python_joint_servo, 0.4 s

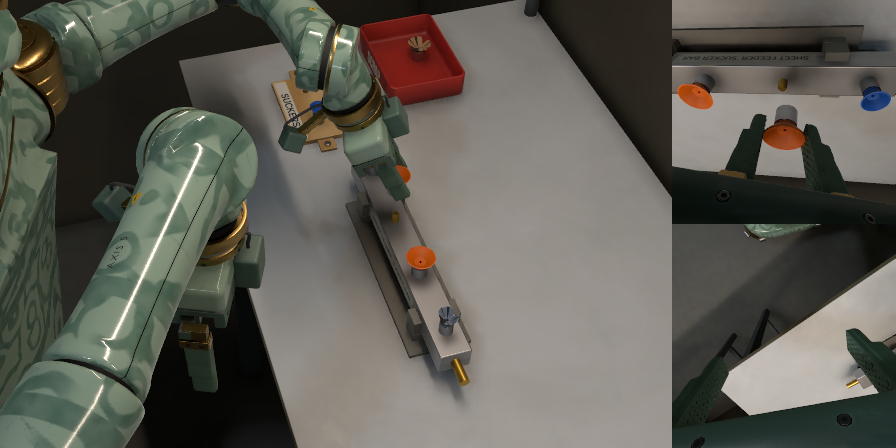R joints 140 28 -91 107 -93 117 -138, 403 -84 259, 0 0 -100, 0 100 0, 110. L joints 102 54 -77 116 108 -113 105, 551 256 121, 42 6 -91, -14 99 0, 34. Torso joints 223. Base. Camera 561 -595 992, -7 66 -75, 99 11 1
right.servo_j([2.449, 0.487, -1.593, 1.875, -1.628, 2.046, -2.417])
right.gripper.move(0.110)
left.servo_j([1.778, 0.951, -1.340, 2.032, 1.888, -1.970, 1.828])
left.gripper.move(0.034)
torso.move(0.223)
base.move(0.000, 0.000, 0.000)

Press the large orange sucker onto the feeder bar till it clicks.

left.servo_j([1.742, 0.929, -1.350, 2.027, 1.831, -1.942, 1.826])
left.gripper.move(0.024)
